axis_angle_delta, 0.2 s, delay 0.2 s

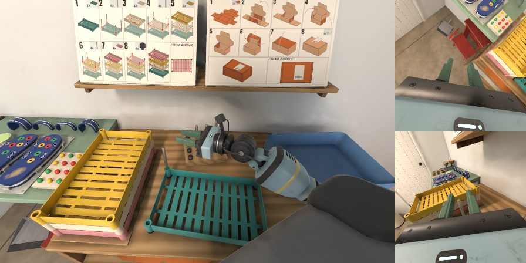R 561 -185 252, 75 65 -11, 66 -75 -1, 28. L 368 494 333, 60 5 -80, 8 -100 0, 35. Base. Head -27 40. Camera 159 -39 631, 68 -35 -64, -45 -89 0

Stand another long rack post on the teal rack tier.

right position: 0.4 -4.0 -1.4; rotation: -0.47 0.57 -0.67 6.9
left position: 0.0 0.0 0.0
base: 0.0 0.0 0.0
head: 0.1 0.1
